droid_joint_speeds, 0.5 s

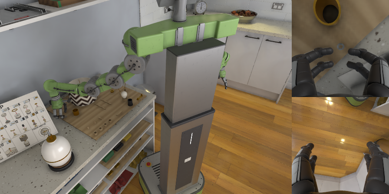R joints 66 -12 42 80 55 -142 -56, 233 -542 798, 0 0 -100, 71 71 0, 126, tips 18 -74 147, 18 74 147, -18 74 147, -18 -74 147. L joints 51 47 2 42 145 110 73, 441 648 785, 0 0 -100, -94 34 0, 31, tips 18 24 130, 18 -24 130, -18 -24 130, -18 24 130. Torso joints 687. Base. Camera -764 533 1734, 72 -32 -61, -42 -91 -3

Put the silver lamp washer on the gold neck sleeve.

[0.00, 0.00, 0.00, 0.00, 0.00, 0.00, 0.00, 0.00, 0.000, 0.000, 0.000, 0.000, 0.000, 0.000, 0.000, 0.000, 0.000, 0.000, 0.000, 0.000, 0.00, 0.08, -0.10, -0.12, 0.09, -0.20, 0.09, 0.75, 0.000, 0.000, 0.000, 0.000, 0.000, 0.000, 0.000, 0.000, 0.000, 0.000, 0.000, 0.000, 0.000, 0.000, 0.000, 0.000]
